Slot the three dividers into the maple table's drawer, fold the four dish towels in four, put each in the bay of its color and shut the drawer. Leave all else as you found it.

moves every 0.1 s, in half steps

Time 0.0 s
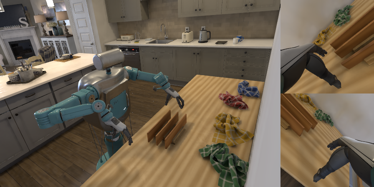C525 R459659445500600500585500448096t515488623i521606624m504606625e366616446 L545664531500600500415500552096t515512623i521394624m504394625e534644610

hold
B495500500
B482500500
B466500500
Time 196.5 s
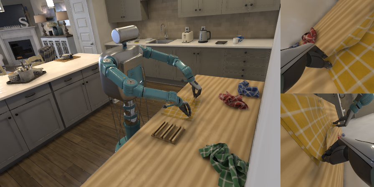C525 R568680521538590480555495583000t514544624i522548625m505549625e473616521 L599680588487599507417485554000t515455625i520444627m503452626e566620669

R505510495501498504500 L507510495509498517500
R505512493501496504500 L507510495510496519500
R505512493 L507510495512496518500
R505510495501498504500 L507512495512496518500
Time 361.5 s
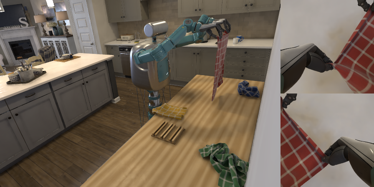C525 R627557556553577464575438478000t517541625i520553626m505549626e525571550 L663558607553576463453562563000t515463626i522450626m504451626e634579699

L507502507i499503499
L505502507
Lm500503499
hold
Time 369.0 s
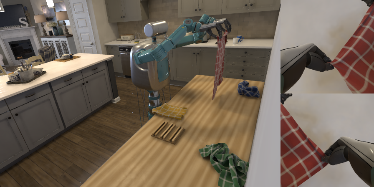C525 R627557555553577464575438478000t518542625i520553626m505549626e525571550 L666558611553577463453562563000t517463626i522448626m504453626e635580702

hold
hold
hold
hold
L503500506
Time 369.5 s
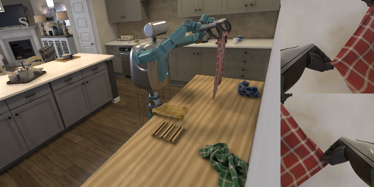C525 R627557555553577464575438478000t518542625i520553626m505549626e525571550 L666558611553577463453562563000t517463626i522448626m504453626e635580702

L505500507
L508498509
L508498511
L509500513
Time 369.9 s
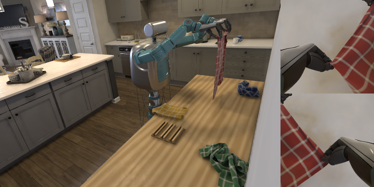C525 R627557556553577464575438478000t518542625i520553626m505549626e525571550 L666558612553576463453562563000t517463626i522448626m504453626e635580703

L509500513
L508500511
L508500509
hold
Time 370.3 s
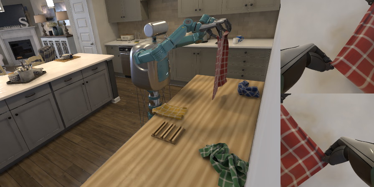C525 R627557556553577464575438478000t518542625i520553626m505549626e525571550 L667558613553576463454562563000t518463626i522448626m503452626e635580704

hold
hold
hold
hold
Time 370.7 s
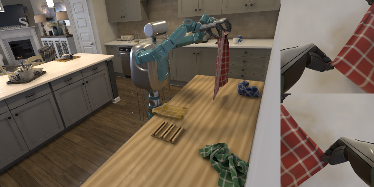C525 R627557556553577464575438478000t518542625i520553626m505549626e525571550 L667558613553576463453562563000t518463626i522448626m503452626e635580704

hold
Lt498491497i499506498m501502498
L503500506t498485496i499509497m501504498
L502500502t499479493i498513495m501506496
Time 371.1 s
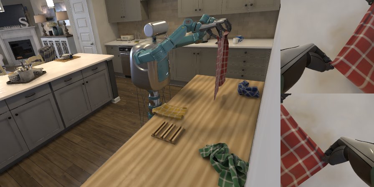C525 R627557556553577464575438478000t518542625i520553626m505549626e525571550 L667558613553576463453562563000t518463626i522448626m504452626e635580704

L502500500t499476491i498515494m501507496
L500500498
L497500496
L497500496
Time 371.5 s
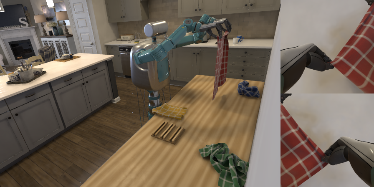C525 R627557555553577464575438478000t518542625i520553626m505549626e525571550 L666558612553576464453562563000t518461626i522448626m505453626e635580703

L497498496
hold
L500500498
hold
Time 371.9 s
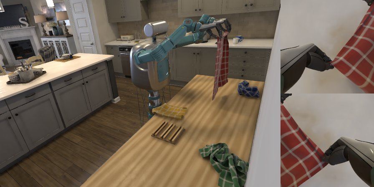C525 R627557555553577463575438478000t518542625i520553626m505549626e525571550 L666558612553577464453562563000t518462626i522448626m505453626e635580703

hold
hold
hold
hold
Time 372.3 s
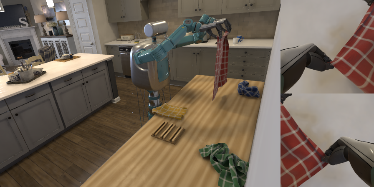C525 R627557555553577463575438478000t518542625i520553626m505549626e525571550 L666558611553576464453562563000t518462626i522448626m505453626e635580702

hold
hold
hold
hold
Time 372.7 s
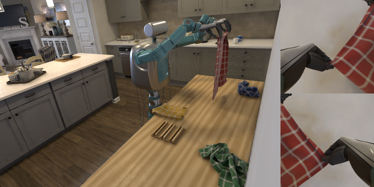C525 R627557555553577463575438478000t518542625i520553626m505549626e525571550 L666558611553576464453562563000t518462626i522448626m505453626e635580702

hold
hold
hold
hold
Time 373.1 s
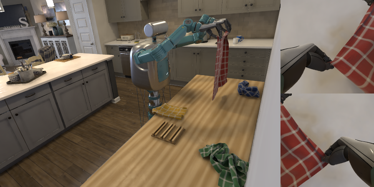C525 R627557555553577463575438478000t518542625i520553626m505549626e525571550 L666558611553576464453562563000t519461626i522448626m505453626e635580702

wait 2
R505504495 L506502497
R513508491 L513508491
R525518483 L523518483
R531526480 L530528478
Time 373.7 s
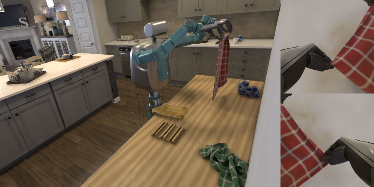C525 R629559553553577463575438478000t518542625i520553626m505549626e526572550 L668559610553576464453562563000t519461626i522448626m505453626e635581701

R528536485 L527536481500500502500e501512496
R517542491500500502500 L514542489502500502500
R506546497503500504500 L504544497503500504500
R496546503503500504500 L496546503503502506500
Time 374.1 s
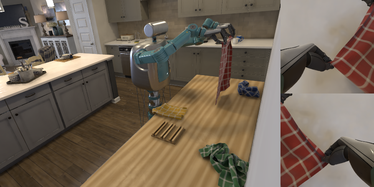C525 R633568551552578464576439477000t518542625i520553626m505549626e528576549 L672568607552578465452561563000t518461626i522448626m505453626e636584701

R486548511503500506500 L487548509503502506500
R477548517503498507500 L476548515505500507500
R471546520506498509500e479508488 L469546520508500509500
R468542522506498511500 L466542523508502509500
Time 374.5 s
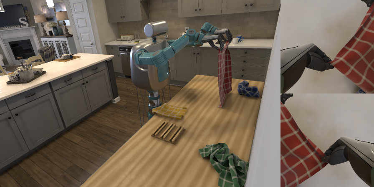C525 R629578554548581467579443476000t518542624i520553626m505549626e524580547 L668578610548582467450556566000t518461626i522448626m505453626e636589705

R464538525507498513500 L464540525508504511500
R462538526507498513500 L462538528510502512500
R460536526507498513500 L460536526510502512500
R458536526509496515500 L460534526510504512500
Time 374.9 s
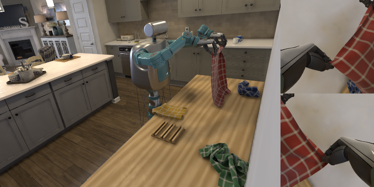C525 R622585559542586471583450475000t518542624i520553626m505549626e520582545 L660586615542586471447549570000t518461626i522448626m505453626e637592710

R459534528509496515500 L461534528510504512500
R459532528507496515500 L459532530510504512500
R459532528507496517500 L459532530510504512500e499500518
R459530528509496517500 L459530528513504514500e500496520
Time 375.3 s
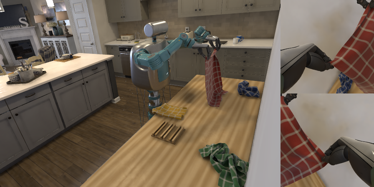C525 R611594566533592478589462475000t518542624i520553626m505549626e517583543 L650594622533592477446538575000t518461626i522448626m505453626e637593714

R457528529509494517500 L457528529513506514500
R457528529509494515500 L457526529511506514500
R457528531507494515500 L457528531511506514500
R457526531507494517500e485496495 L457528531513506514500
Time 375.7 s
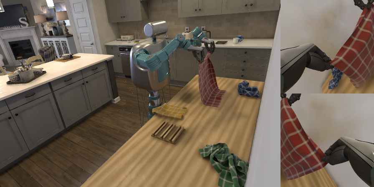C525 R602600573523596485594473477000t518542624i520553626m505549626e514584542 L640600629523596484446526580000t518461626i522448626m505453626e636594718

R455526529509494517500 L457526531513506514500
R455526529509494515500 L455526531511506514500
R455526531509492515500 L455524531510508512500
R455524531507492515500 L455524531510508512500
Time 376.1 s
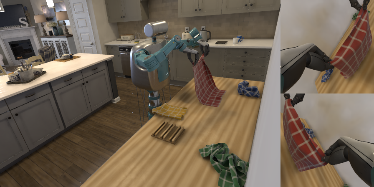C525 R593605579515598491596484480000t518542624i520553626m505549626e510585541 L632605635514599490448516584000t518461626i522448626m505453626e636595721

R455524531507492515500 L455524531510508512500
R455524531507492513500 L455524531510508512500
R457522529509492513500 L457522529509508513500
R458520526506492511500 L461520528508508511500
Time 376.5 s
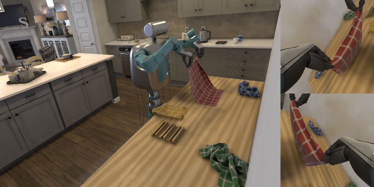C525 R582611587505600497599495486000t518542624i520553626m505549626e507586540 L621611643504600497452504588000t518461626i522448626m505453626e636596725

R469516520506494509500 L470516522505506507500
R482510514503496506500 L480510514503504506500
R491504506 L491504506503502504500
hold
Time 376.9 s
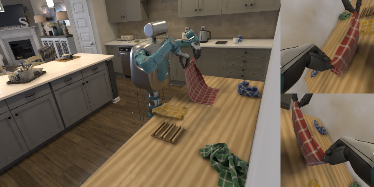C525 R577613590501600500599499489000t518542624i520553626m505549626e506587540 L616614646500600500455500589000t518461626i522447626m505453626e635597726

R500500500
hold
hold
hold
